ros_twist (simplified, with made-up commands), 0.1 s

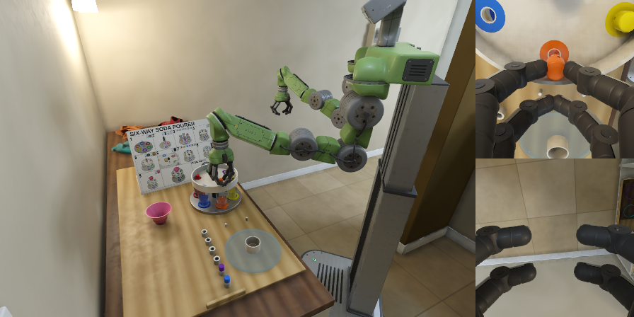R 495 -480 193, 0 0 -100, 75 66 0, 34, tips 19 -25 130, 18 25 130, -18 24 130, -18 -25 130. L 533 334 162, 0 0 -100, -69 -72 0, 10, tips 18 13 145, 18 -13 145, -18 -5 146, -18 4 146. Base. Camera 139 1122 719, 34 -82 -46, -93 -38 -1

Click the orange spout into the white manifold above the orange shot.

right_twist: {linear: {x: 0.000, y: 0.000, z: 0.000}, angular: {x: 0.00, y: 0.00, z: 0.00}}
right_gripper: {position: 0.034}
right_thumb: {thumb_x: 0.000, thumb_y: 0.000, thumb_z: 0.000}
right_index: {index_x: 0.000, index_y: 0.000, index_z: 0.000}
right_middle: {middle_x: 0.000, middle_y: 0.000, middle_z: 0.000}
right_ring: {ring_x: 0.000, ring_y: 0.000, ring_z: 0.000}
left_twist: {linear: {x: -0.001, y: -0.008, z: -0.016}, angular: {x: 0.07, y: 0.11, z: 0.01}}
left_gripper: {position: 0.000}
left_thumb: {thumb_x: 0.001, thumb_y: 0.001, thumb_z: 0.011}
left_index: {index_x: -0.010, index_y: 0.000, index_z: 0.000}
left_middle: {middle_x: 0.000, middle_y: 0.000, middle_z: 0.000}
left_ring: {ring_x: 0.000, ring_y: 0.000, ring_z: 0.000}
cmd_vel: {linear: {x: 0.000, y: 0.000}, angular: {z: 0.00}}
